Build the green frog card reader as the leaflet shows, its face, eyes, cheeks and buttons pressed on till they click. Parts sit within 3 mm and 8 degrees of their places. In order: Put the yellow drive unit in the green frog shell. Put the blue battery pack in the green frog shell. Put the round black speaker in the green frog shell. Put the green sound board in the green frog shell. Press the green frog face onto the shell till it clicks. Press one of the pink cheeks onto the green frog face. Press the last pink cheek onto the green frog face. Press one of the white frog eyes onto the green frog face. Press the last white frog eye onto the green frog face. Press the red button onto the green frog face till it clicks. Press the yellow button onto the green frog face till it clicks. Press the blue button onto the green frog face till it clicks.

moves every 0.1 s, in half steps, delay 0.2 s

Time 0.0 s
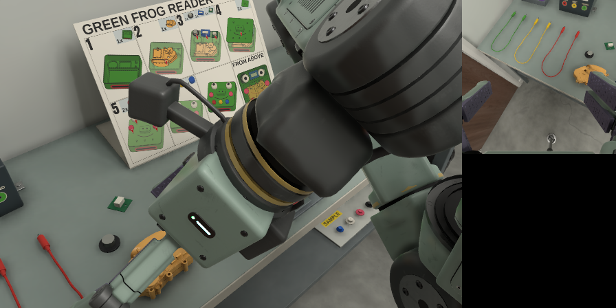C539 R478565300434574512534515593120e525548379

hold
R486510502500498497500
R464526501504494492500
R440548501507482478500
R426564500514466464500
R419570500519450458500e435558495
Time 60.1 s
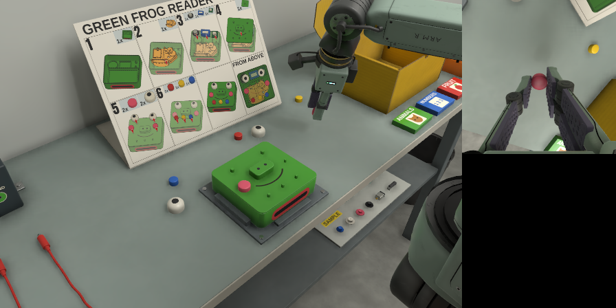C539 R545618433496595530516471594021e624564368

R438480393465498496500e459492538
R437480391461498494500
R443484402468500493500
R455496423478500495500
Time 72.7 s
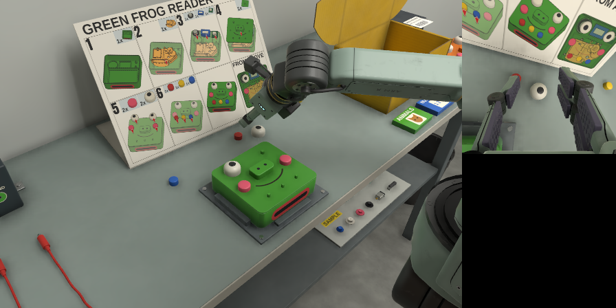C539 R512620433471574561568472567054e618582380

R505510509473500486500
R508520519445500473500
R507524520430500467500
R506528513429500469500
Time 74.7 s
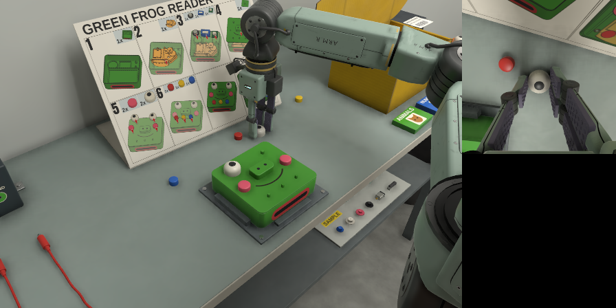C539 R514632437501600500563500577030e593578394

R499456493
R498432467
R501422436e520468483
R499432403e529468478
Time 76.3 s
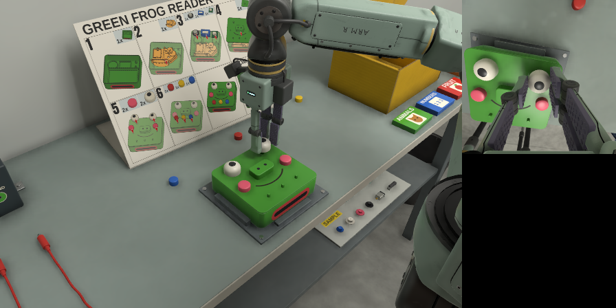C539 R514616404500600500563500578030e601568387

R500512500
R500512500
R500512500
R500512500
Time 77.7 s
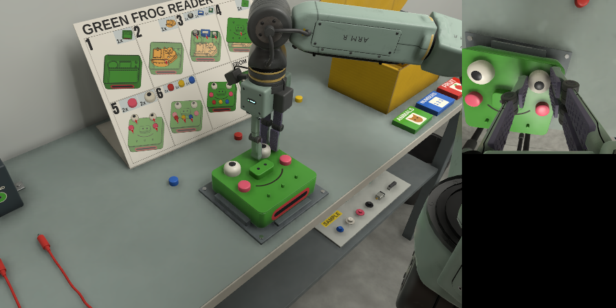C539 R514619403500600500563500578030e602570388

hold
hold
hold
R500488500
R498476501501502502503
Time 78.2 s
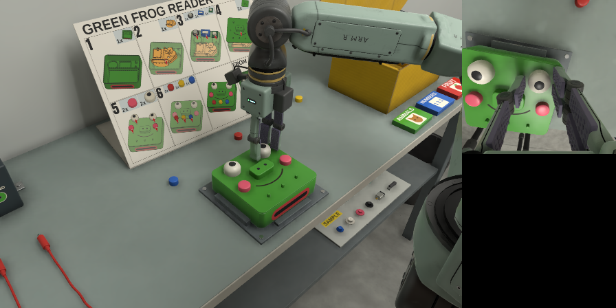C539 R514619403500600500563500578038e602570387

R495468512515504508500
R493470522531506515500
R489482533548510525500
R487494540558514532500
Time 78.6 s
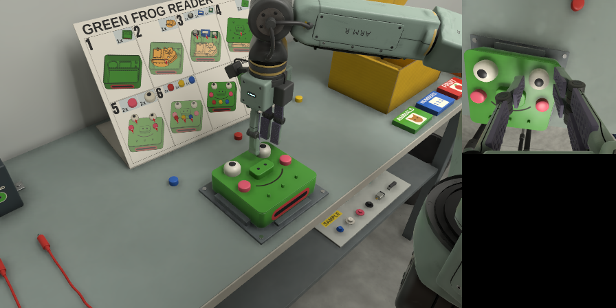C539 R513615404498600504564499577041e603568386

R482504547562518539500e555524469
R478508555556522541500e544538481
R471518574534532540500
R466524589510538536500
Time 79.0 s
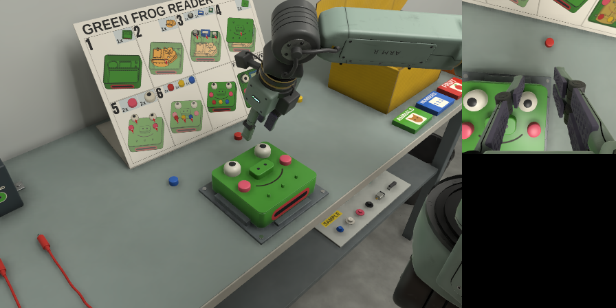C539 R511613412480589541572485567041e612568380

R468532580505530530500
R478532558508520522500
R491520529508510512500
R496508511
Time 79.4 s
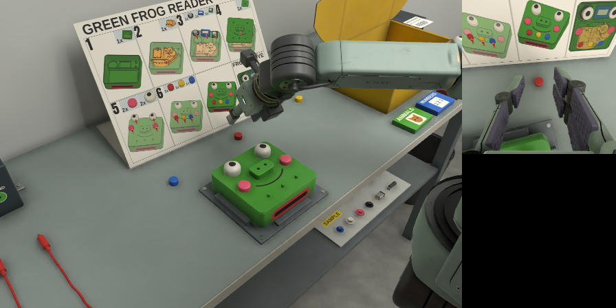C539 R504617428471575559588497547041e612577383

hold
hold
R500512506470500486500
R499522508443500473500
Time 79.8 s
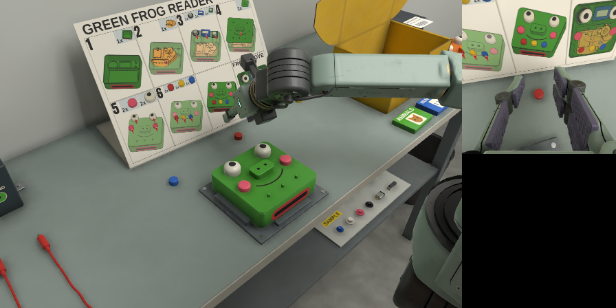C539 R503620432470572563590500543041e611580385

R495524507427500467500
R496526501426500466500
R497526500436500471500
R499530498448500476500
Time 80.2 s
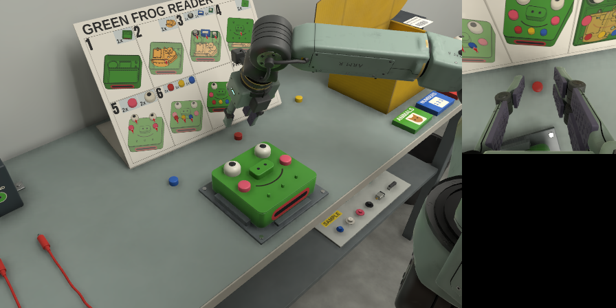C539 R503623433483591537590500543041e601576390

R500532500469500485500
R500528500489500493489
R502518499
R500510500503500500467
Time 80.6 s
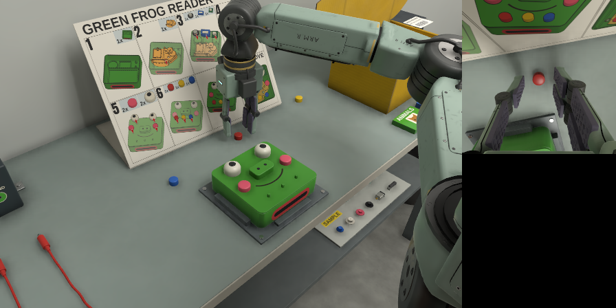C539 R502629433499600500590500543041e585577396

hold
hold
hold
hold
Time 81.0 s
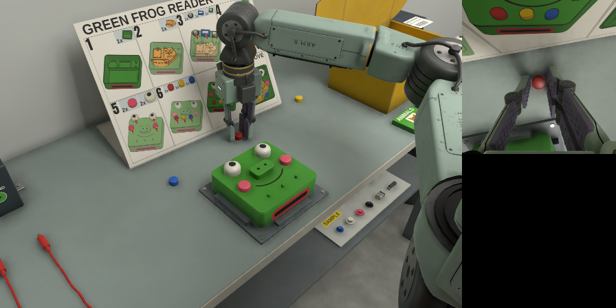C539 R502632433500600500590500543019e585578397

hold
hold
hold
hold
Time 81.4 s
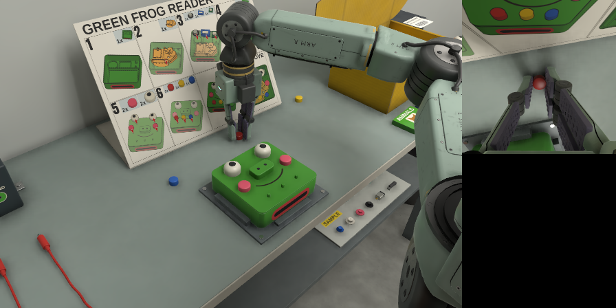C539 R502632433500600500590500543017e585578397

hold
R502480499
R502458496501500502500
R502430487510498505500
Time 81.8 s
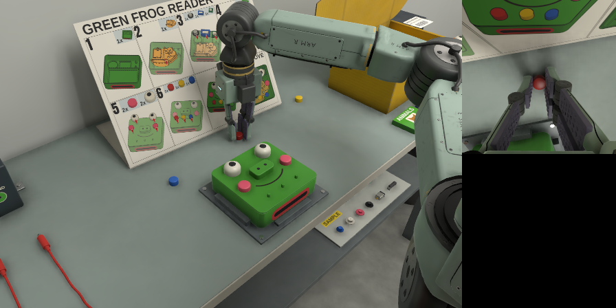C539 R502632433500600500590500543017e585578397

R505414475516498507500e533464480
R510410447523496512500
R515422422523496512500
R521444398514494507500
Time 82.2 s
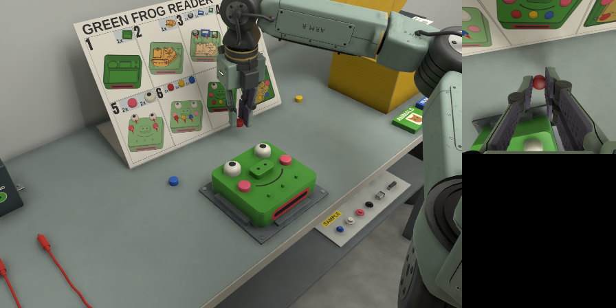C539 R503619430497600507590500544017e588572394

R522466384500494500500
R523486376488494495500
R524496374481496490500
R526504373477494488500
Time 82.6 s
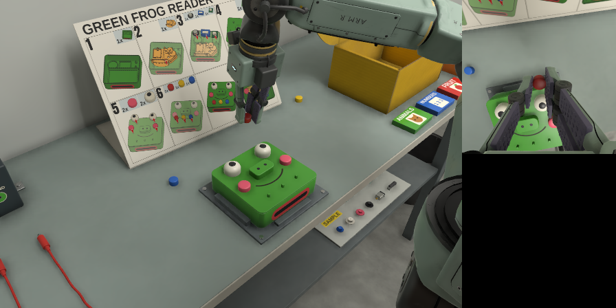C539 R507607411491598518588500548017e600565387

R526512376477494488500
R522526393482496491500
R516540413489498493500
R510544450
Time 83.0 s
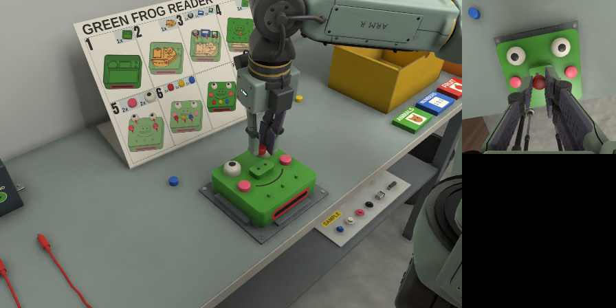C539 R512607386497600505586500551017e603563384

R503540479e502522509
R502524496
hold
hold
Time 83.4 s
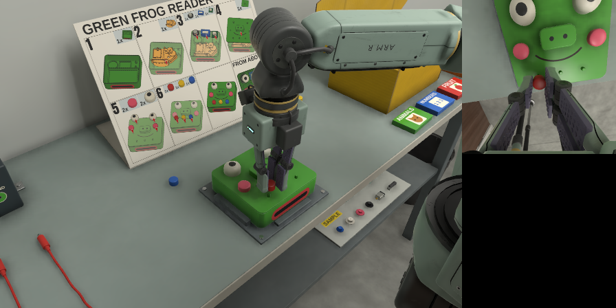C539 R515615374500600501586500552017e604565384

hold
R498504501
R498508501
R498510501
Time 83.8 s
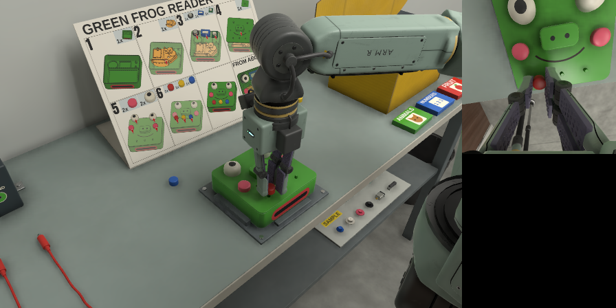C539 R515616374500600501586500552017e604566385

R500512500
R500512500
R500512500
R500512500
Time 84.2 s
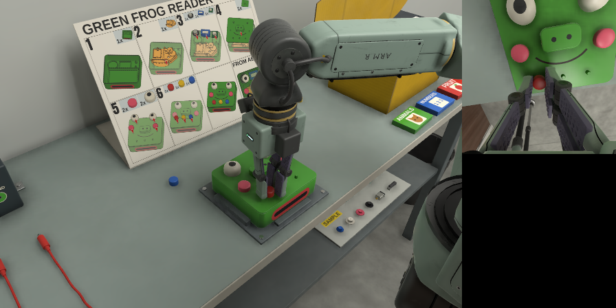C539 R515618374500600500586500552017e604566385

R500514500
R500518500
R500522500
R500524500
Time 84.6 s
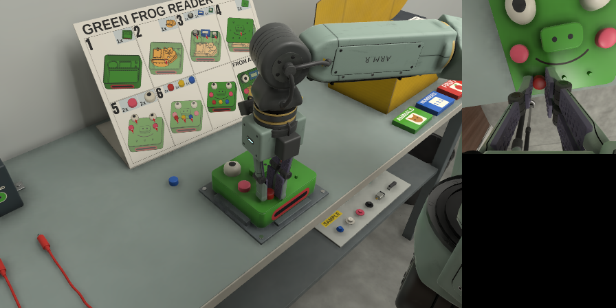C539 R515619374500600501586500552017e604567385

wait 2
R500510500
R500502500499498498510
R500500500499498498508
R500498500500500500500
